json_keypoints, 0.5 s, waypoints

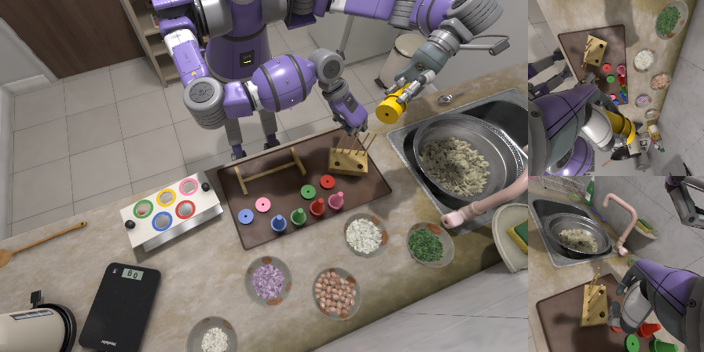R 436 180 198, -7 4 -100, 83 55 -4, 7, tips 17 31 106, 18 63 108, 6 43 74, -10 40 66. L 535 188 398, 44 -89 -6, 18 3 98, 32, tips 15 -23 124, 23 -69 125, 5 -70 125, -10 -44 56. Base. Camera 806 -199 855, -42 13 -90, 34 94 -2
{"right": {"points": [444.8, 175.0, 317.6, 424.9, 172.2, 198.5, 447.1, 187.0, 197.5], "thumb": [17.2, 31.3, 105.8], "index": [17.8, 62.5, 107.6], "middle": [6.2, 43.5, 74.2], "ring": [-9.7, 40.3, 66.2]}, "left": {"points": [481.6, 295.0, 404.8, 539.7, 188.4, 423.4, 530.2, 187.0, 372.5], "thumb": [14.8, -22.6, 124.0], "index": [22.8, -69.1, 125.0], "middle": [5.4, -69.8, 124.6], "ring": [-10.0, -43.5, 55.8]}, "base": [0.0, 0.0, 0.000]}

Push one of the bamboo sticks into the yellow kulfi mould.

{"right": {"points": [439.7, 189.6, 310.3, 423.9, 179.8, 191.0, 446.0, 194.8, 189.8], "thumb": [17.3, 31.1, 106.6], "index": [17.6, 62.7, 107.3], "middle": [6.1, 43.8, 74.5], "ring": [-9.7, 40.2, 66.5]}, "left": {"points": [481.2, 294.5, 405.2, 537.8, 187.7, 416.2, 531.2, 186.7, 380.5], "thumb": [16.9, -62.6, 108.0], "index": [21.3, -48.1, 118.0], "middle": [5.0, -48.5, 115.3], "ring": [-10.0, -43.6, 55.8]}, "base": [-0.1, -0.2, 0.000]}
